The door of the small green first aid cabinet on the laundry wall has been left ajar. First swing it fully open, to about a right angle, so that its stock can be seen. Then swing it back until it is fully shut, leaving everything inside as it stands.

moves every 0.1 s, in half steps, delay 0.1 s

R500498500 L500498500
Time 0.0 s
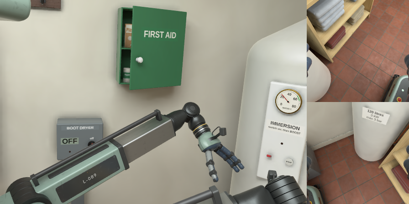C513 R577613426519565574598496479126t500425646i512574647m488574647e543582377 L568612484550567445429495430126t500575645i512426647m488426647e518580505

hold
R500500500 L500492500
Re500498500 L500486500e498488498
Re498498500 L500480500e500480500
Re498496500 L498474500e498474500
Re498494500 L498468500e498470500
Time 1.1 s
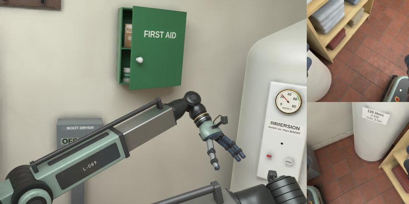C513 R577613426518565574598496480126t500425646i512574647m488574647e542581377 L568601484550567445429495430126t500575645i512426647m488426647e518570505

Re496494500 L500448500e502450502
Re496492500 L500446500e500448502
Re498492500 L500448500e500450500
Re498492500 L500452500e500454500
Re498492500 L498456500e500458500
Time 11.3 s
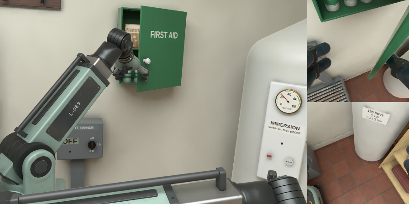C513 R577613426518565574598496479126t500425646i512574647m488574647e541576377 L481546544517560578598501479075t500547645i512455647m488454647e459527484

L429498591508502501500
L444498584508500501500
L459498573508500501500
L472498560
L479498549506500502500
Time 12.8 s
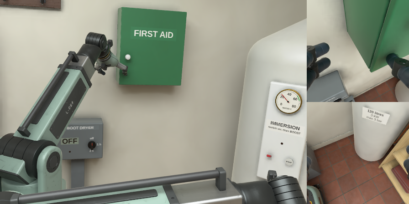C513 R577613426519565574598495479126t500425646i512574647m488574647e541576377 L462546573518553583597505477082t500550645i512451647m488451647e444529505

L498502438491482509500t500522500
L498504416489476513500t500507500i500488499m500489499
L497506402487472515500t500499501
L497506404489474513500t500499500i500499500
L496506416489476511500m500499500
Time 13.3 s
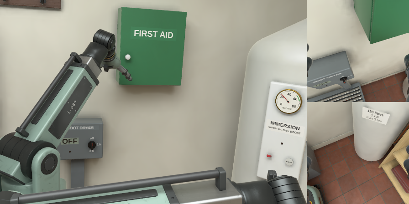C513 R577613426519565574598495479126t500425646i512574647m488574647e541576377 L461547557500559580599512492126t500575646i512426646m488427647e451528494

L498504440491482509500
L499502462493488508500
L499500480
hold
hold
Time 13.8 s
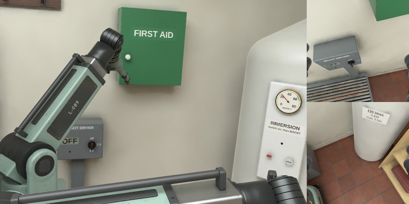C513 R577613426519565574598495479126t500425646i512574647m488574647e541576377 L460548546488563577599517502126t500575645i512426647m488426646e456528486

hold
hold
hold
hold
hold
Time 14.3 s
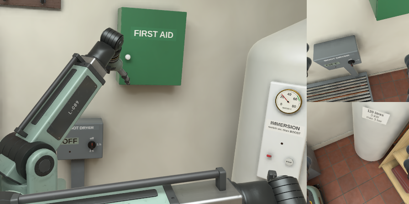C513 R577613426519565574598495479126t500425646i512574647m488574647e541576377 L460548546488563577598517501126t500575645i512426647m488426646e456527486

hold
hold
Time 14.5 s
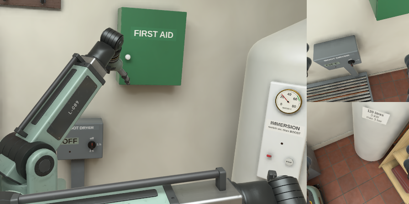C513 R577613426519565574598495479126t500425646i512574647m488574647e541576377 L460548546488563577598517501126t500575645i512426647m488426646e456527486

hold
hold
hold
hold
hold
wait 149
done
